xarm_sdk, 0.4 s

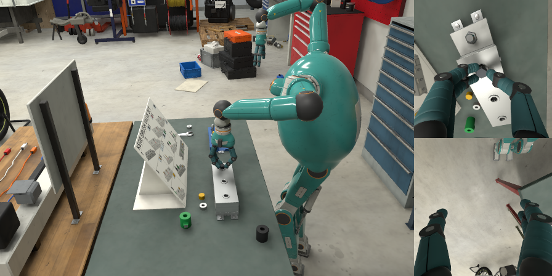R 324 -298 257, 0 0 -100, 0 100 0, 126, tips 0 -75 146, 12 74 147, -12 74 147. L 251 508 82, 2 -2 -100, -100 -3 -2, 12, tips 0 15 145, 12 -15 146, -12 -15 146. Base. Camera -147 1553 830, 35 -80 -49, -92 -38 -4
right.set_servo_cartesian([323.7, -297.9, 257.5, 180.0, 0.0, 179.9])
right.set_gripper_position(850)
right.move_thumb(0.0, -74.9, 145.6)
right.move_index(11.5, 73.6, 146.7)
right.move_middle(-11.5, 73.6, 146.7)
left.set_servo_cartesian([250.7, 507.8, 82.3, -178.7, -1.0, -88.4])
left.set_gripper_position(81)
left.move_thumb(0.0, 14.6, 145.4)
left.move_index(11.5, -14.6, 146.1)
left.move_middle(-11.5, -14.6, 146.1)
base.move(0.0, 0.0, 0.0)

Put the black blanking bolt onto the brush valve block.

left.set_servo_cartesian([252.0, 506.4, 82.2, -178.7, -1.1, -59.9])
left.set_gripper_position(143)
left.move_thumb(0.0, 19.0, 145.4)
left.move_index(11.5, -19.2, 146.1)
left.move_middle(-11.5, -18.0, 146.1)
base.move(-0.1, 0.1, 0.0)
